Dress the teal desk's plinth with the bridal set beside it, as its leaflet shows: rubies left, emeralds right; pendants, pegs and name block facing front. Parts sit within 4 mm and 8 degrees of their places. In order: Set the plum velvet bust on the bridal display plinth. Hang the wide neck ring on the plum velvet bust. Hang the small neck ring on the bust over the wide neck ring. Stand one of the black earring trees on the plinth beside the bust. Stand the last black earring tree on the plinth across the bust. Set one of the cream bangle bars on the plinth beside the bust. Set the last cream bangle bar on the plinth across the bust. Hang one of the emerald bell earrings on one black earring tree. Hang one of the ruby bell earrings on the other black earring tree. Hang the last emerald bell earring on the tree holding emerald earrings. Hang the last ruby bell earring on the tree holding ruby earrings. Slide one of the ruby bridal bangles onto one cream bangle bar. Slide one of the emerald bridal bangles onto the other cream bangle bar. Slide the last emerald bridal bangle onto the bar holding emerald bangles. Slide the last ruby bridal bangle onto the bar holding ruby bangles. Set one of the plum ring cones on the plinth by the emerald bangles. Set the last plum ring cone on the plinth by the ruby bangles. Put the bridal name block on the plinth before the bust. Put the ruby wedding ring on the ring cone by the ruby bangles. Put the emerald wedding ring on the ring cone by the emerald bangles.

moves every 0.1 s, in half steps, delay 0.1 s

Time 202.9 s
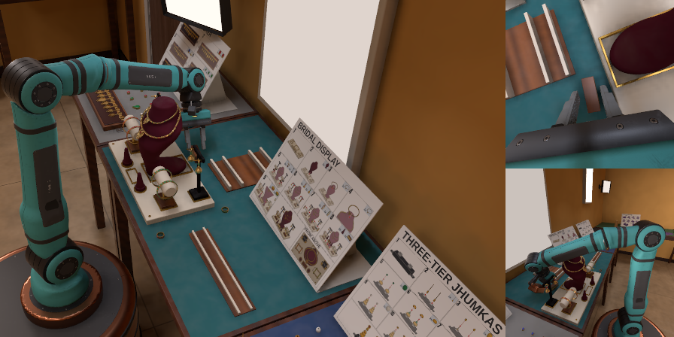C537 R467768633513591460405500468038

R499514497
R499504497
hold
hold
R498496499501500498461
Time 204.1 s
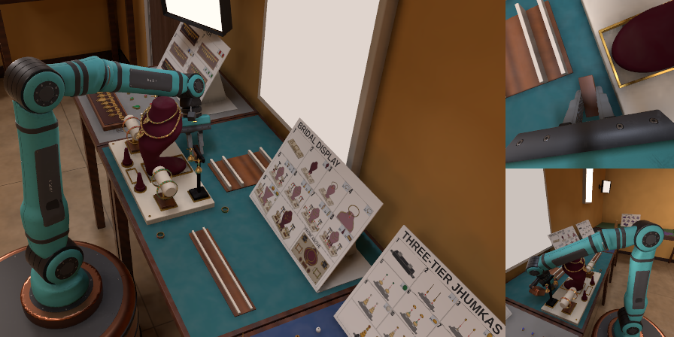C537 R467771633514591460405500468022

R500460500500506500500
R501460504500512500500
R506464519500528500500
R512468537500542500500
R520478557500558500500
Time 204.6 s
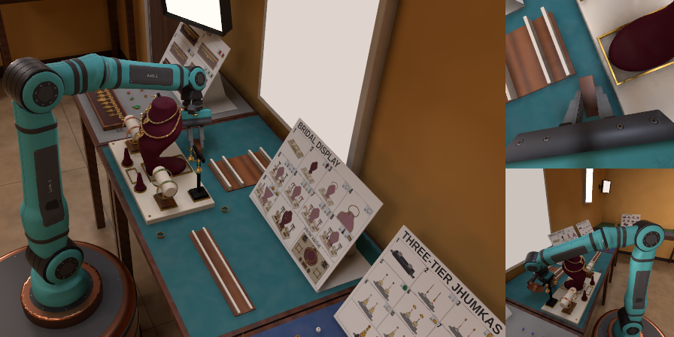C537 R468763635510591459403501478022

R526486570500566500500
R527496577500570500500
R527502580500572500500
R525512574500568500500
R521518565500562500500
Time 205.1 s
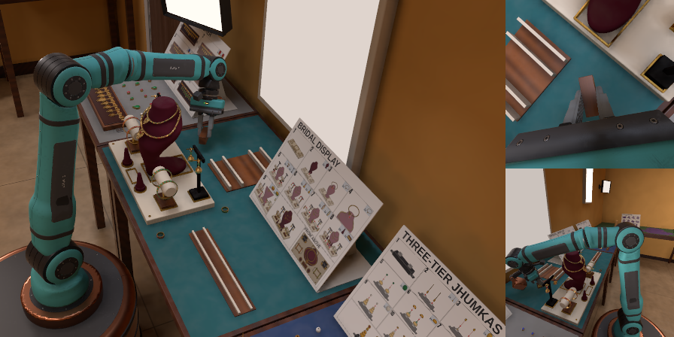C537 R474762651489591459404501528022

R514522546500548500500
R508520527500534500500
R502512512501518502500
hold
hold
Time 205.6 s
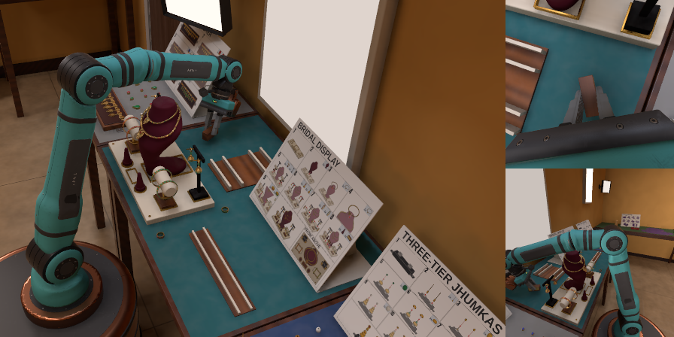C537 R477766660477590464417501555022

hold
R498500497506498498500
R498504497511496498500
R497510495511496498500
R498516497
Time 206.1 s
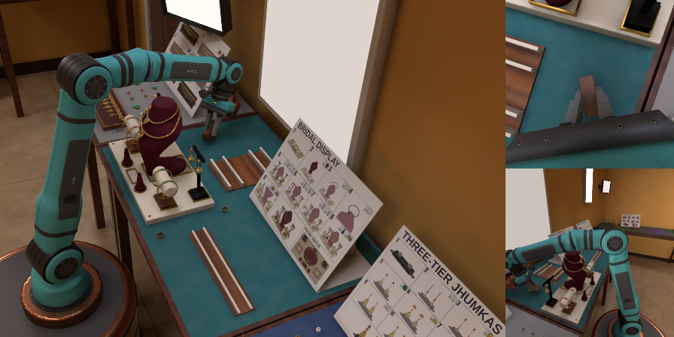C537 R476768659478592468416498554022

R499520498504500500500
R499520498
hold
hold
hold
R497504499500500500511
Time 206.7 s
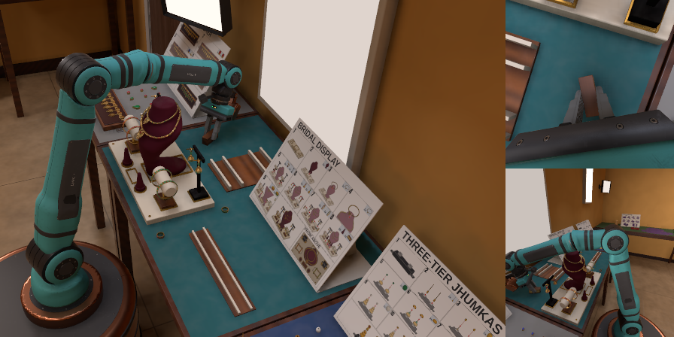C537 R477771659478592469416498554022

hold
hold
R498496497
hold
hold
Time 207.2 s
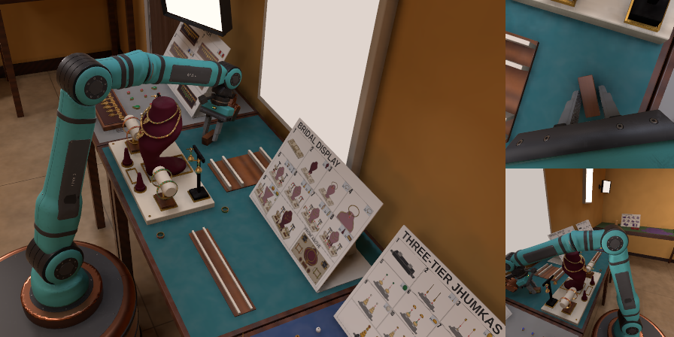C537 R476772659478592469416498554033

hold
R501482502
R502466503
R503456505502498499500
R503456501500494500500
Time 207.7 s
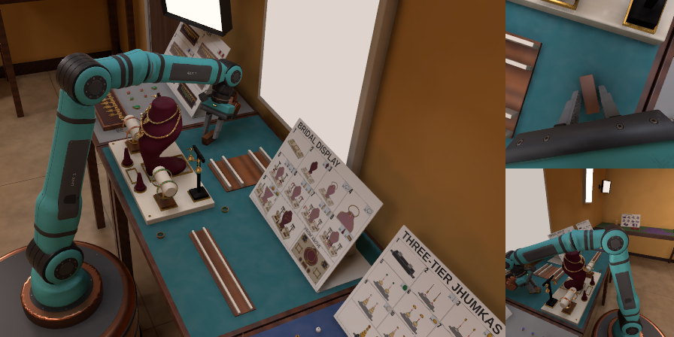C537 R477767660478592469416498554033

R505464497500480500500
R504470491500466500500
R504474484499450498500
R504470478497438499540
R505470476497430499540
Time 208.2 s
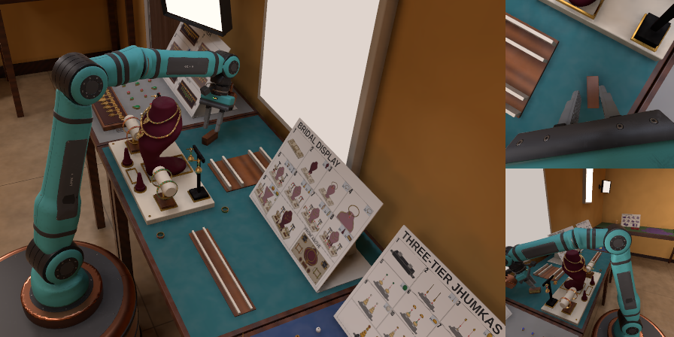C537 R478761658487592464404498529035

R506470479498426499540
R505472483500426498527
R503472488498426498500
R500480494498426498500
R498486502498426498500
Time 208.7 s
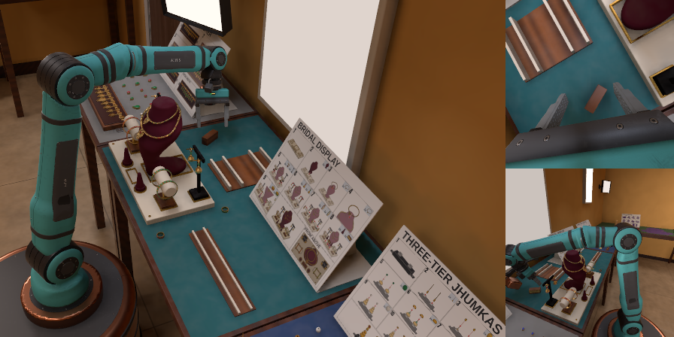C537 R479755655510592462404499473084

R495496511499426498500
R494506515501428498500
R492516518501432498500
R490522517501438498500
R491522513500452497500
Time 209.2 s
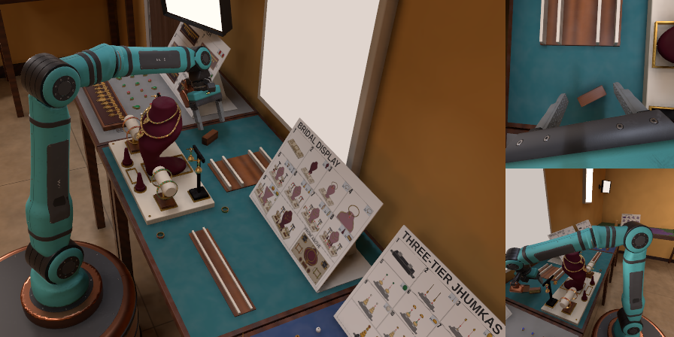C537 R478757658529591472432500427084

R494518508501466499500
R495510504502480499500
hold
R497498499500498500500
hold
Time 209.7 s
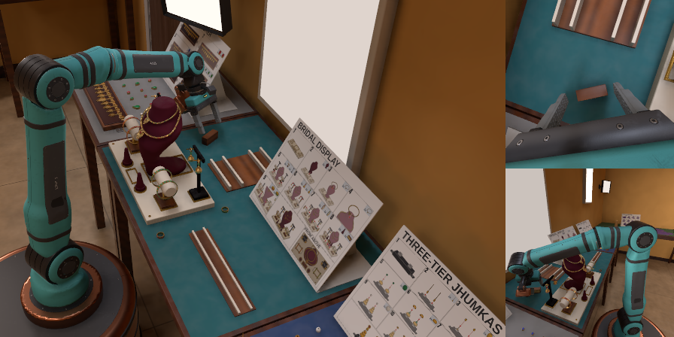C537 R478760660534591478445500417084

hold
R501512497500498500500
R502528496
R502544496
R501546497
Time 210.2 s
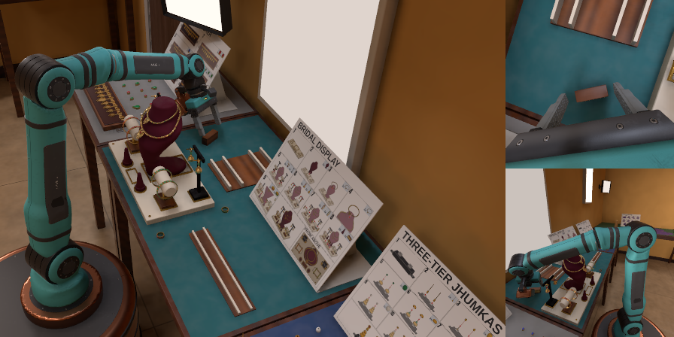C537 R478765660534591477445500416084

R499538498
R496528498
R497514499
hold
R499500498
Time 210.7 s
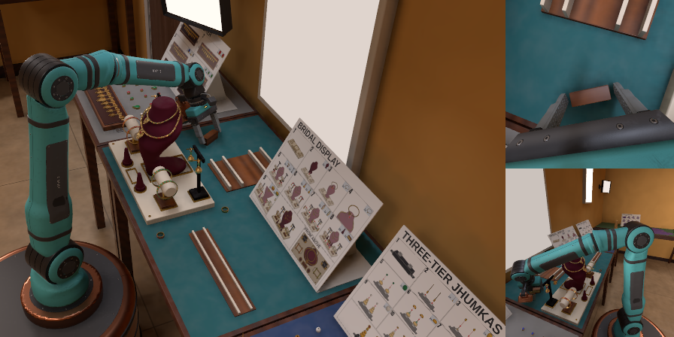C537 R478771660534591477445500416084

R498498497500500500460
R498498497500500500460
R499496498500500500460
R499496498502500499490
R499496498502500499490
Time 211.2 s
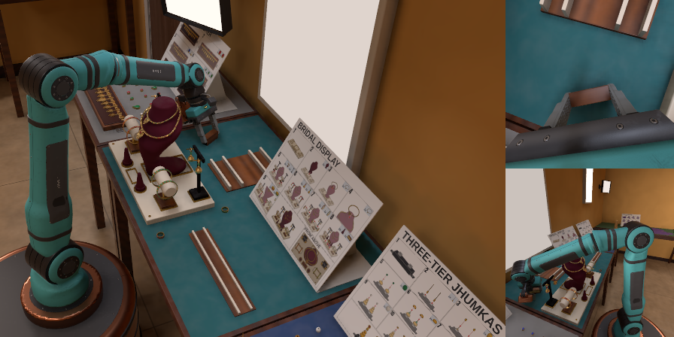C537 R478771660534591477445500416065

R499498498500500500490
R499498498
hold
hold
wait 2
R499482498
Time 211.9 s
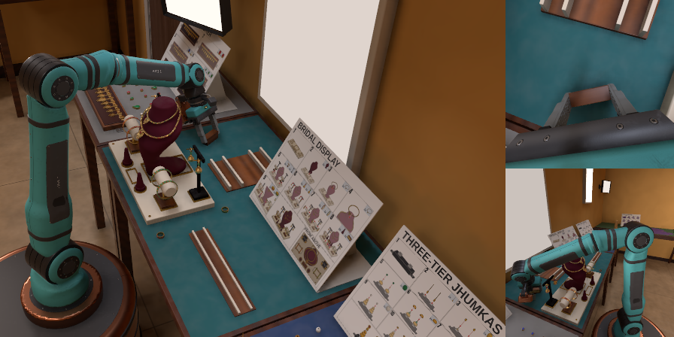C537 R478771660534591477445500416064

R496462498
R490430499
R483404499
R466380499
R451368499
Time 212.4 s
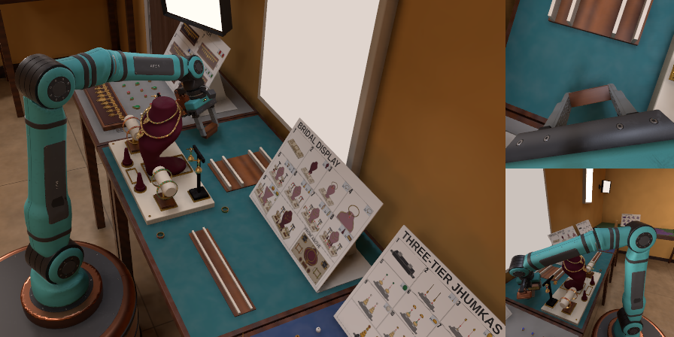C537 R476759660534591478445500416064

R433364493
R423370488
R411378482
R401386474500500500500
R392398463500494500500
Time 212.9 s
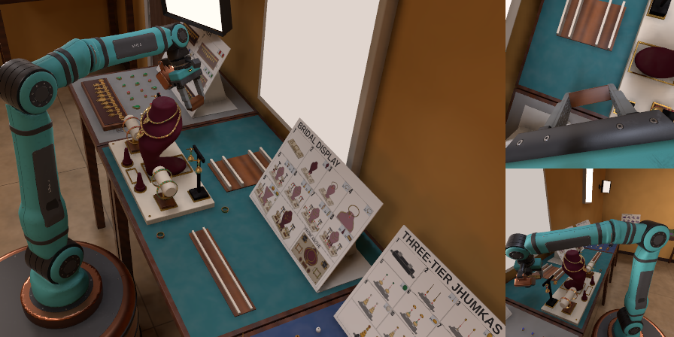C537 R461731658534591478445500416064

R386412453500486500500
R383430437500476500500
R383448426500468500500
R386474410498460501500
R393496401499456503500
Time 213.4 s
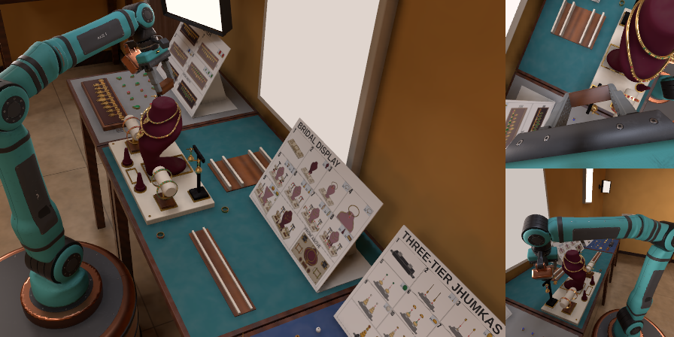C537 R436714646538591483459500409064

R407524391499454503500
R420542385501452502500
R435564384500452500500
R447576386500452500500
R463592391500452500500
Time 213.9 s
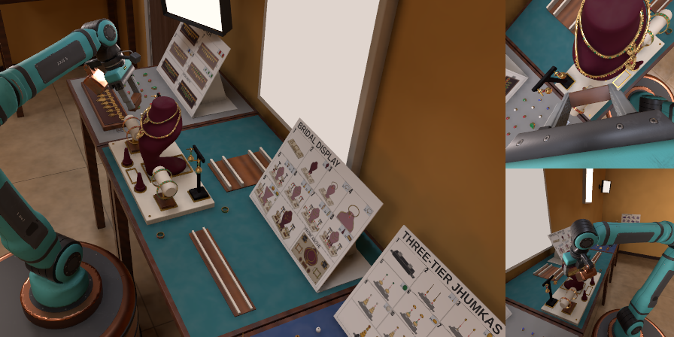C537 R418722622541591497494500400064

R477600399500454500500
R490608411500456500500
R501610424500460500500
R513612441498462500500
R524614457498466499500
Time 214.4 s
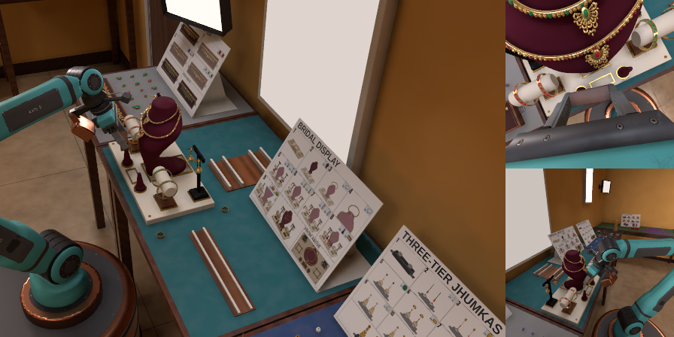C537 R415745601539591512528500404064

R528596478498474499500
R527572491500482500500
R519540502500490500500
hold
hold
